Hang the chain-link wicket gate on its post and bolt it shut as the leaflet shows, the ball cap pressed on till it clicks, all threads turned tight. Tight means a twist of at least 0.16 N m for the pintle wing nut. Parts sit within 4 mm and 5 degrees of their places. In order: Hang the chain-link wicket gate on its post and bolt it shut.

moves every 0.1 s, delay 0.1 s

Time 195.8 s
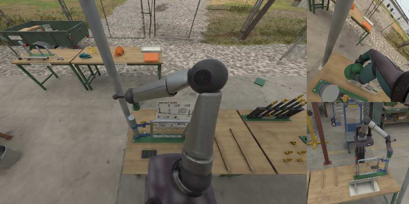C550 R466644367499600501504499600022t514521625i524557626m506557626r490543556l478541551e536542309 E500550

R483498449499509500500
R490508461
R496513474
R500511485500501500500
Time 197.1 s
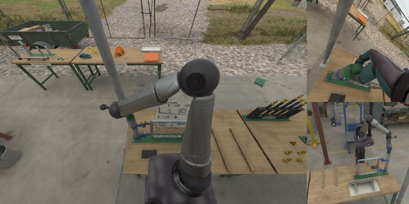C550 R460645348501600501517499599022t515521625i524557626m507558626r490543556l478541551e528540306 E500550

R500502504503500495500
R501504504503500495500
R501506502
R501507500
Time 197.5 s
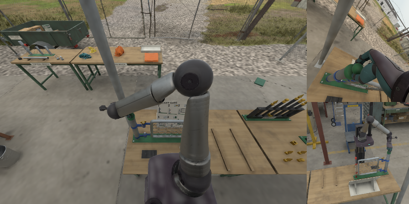C550 R460646349507600504516495599022t515521625i524557626m507558626r490543556l478541551e525542308 E500550

R501509499
R502509499
R501508499
R501505499
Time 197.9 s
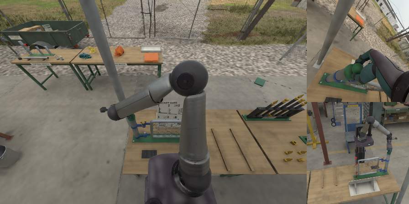C550 R460649350507600504516495598022t515521625i524557626m507558626r490543556l478541551e523543310 E500550

R501503498
hold
hold
hold
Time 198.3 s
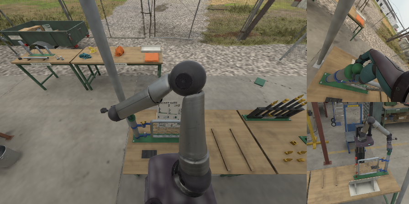C550 R460650350507600504516495599022t515521625i524557626m507558626r490543556l478541551e523544310 E500550

R501501499
R501503499
R501507499
R502510499
R502512499
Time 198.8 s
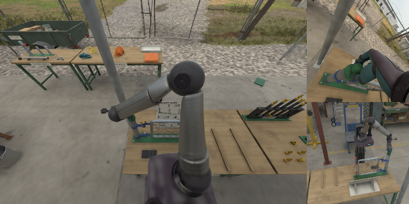C550 R460651350507600505516494598022t515521625i524557626m507557626r490543556l478541551e522545311 E500550

R502516499
R502518499t502524494i498489496m499488494
R501519499
hold
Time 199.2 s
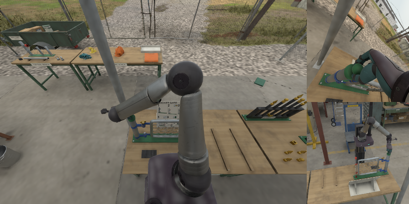C550 R459652351507600505516494598022t514520624i524556625m507558625r490543556l478541551e521545313 E500550

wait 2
R501515499
R501512499
R501507499
R501502499
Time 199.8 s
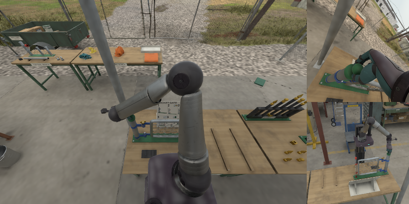C550 R459652351507600505516494598022t514520624i524556625m507557625r490543556l478541551e521545312 E500550

R501499499500500500500
R501498499
hold
R501498499
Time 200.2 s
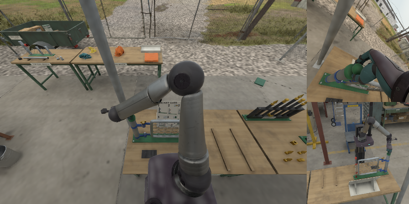C550 R460651350507600505517494598022t515520624i524556625m507557625r490543556l478541551e522544311 E500550

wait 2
Rt501512498i499495498m499494498
Rt500499500i500499500m500499500
Rt500498500i500502500m500502500
Rt500496500i500504500m500505500
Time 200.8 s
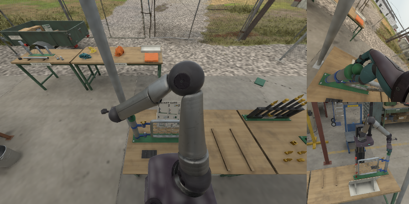C550 R460651350507600505516494598025t514518624i524558626m507558626r490543556l478541551e522544311 E500550

Rt500492499i500516499m500517499r500499502l500499501
Rt501481499i499524500m500527499r500499504l501497503
Rt501487500i499522500m500520500l501498505
Rt500497500m499510500r500499506
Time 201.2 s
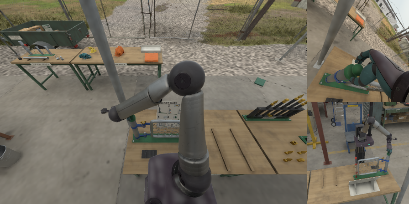C550 R460651350507600505517494598064t515502624i524580626m507583625r490542560l478539554e522544311 E500550

Rt500507500
Ri500501500r500499505l500500502
Rr500500502
Rr500500502l501500502
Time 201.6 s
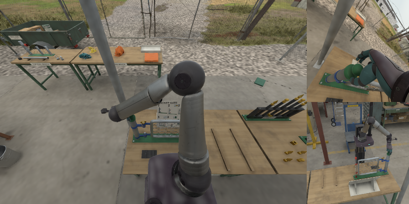C550 R460651350507600504517495598061t515509624i523585626m506585625r490541565l478539557e522544311 E500550

R501498499l501500502
R501495499
R501490499l500500501
R501484498l500500501
R499477498
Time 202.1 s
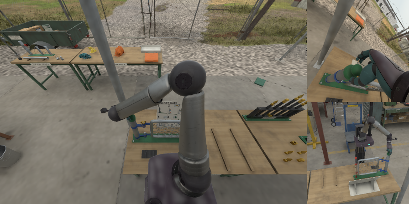C550 R460649350507600505516494598061t515509624i523585626m506585625r490541566l478539559e523543309 E500550

R496471498501499499500
R489467499501498499500
R482466499500495499500
R473467498500492500500
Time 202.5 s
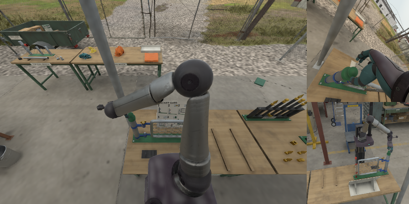C550 R457640350508600505515494599061t515509624i523585626m506585625r490541566l478539560e525541306 E500550

R467471498500488500500
R462475498500486500500
R459479498500485500500
R458482499500484500500
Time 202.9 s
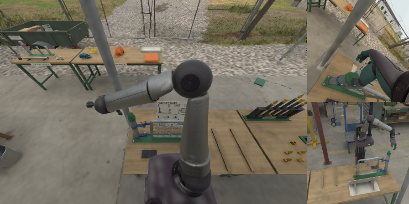C550 R446631350507600506501494600061t515509624i523585626m506585625r490541566l478539560e523541306 E500550

R457485499500484501500
R462488499500486501500
R471491499500489501500
R481494498500493501500
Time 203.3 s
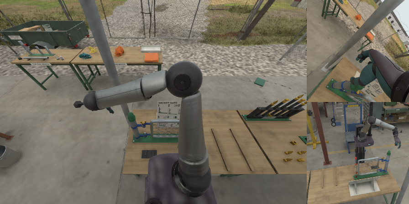C550 R433627350506600507485494599061t515509624i523585626m506585625r490541566l478539560e519544309 E500550

hold
R497498498
hold
hold
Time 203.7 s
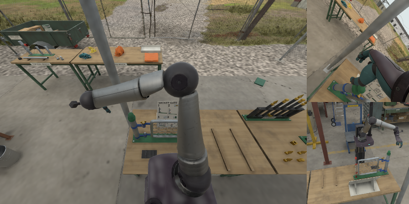C550 R430627350505600507482494598061t515509624i523585626m506585625r490541566l478539560e518545310 E500550

hold
hold
hold
hold
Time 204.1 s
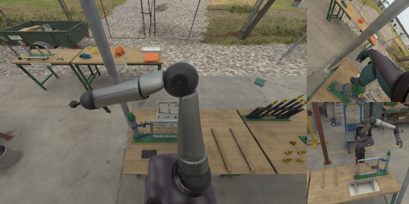C550 R430627350505600507482494598061t515509624i523585626m506585625r490541566l478539560e518545310 E500550

hold
hold
hold
hold
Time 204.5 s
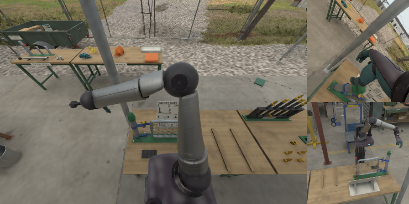C550 R430627350505600507482494598061t515509624i523585626m506585625r490541566l478539560e518545310 E500550

done
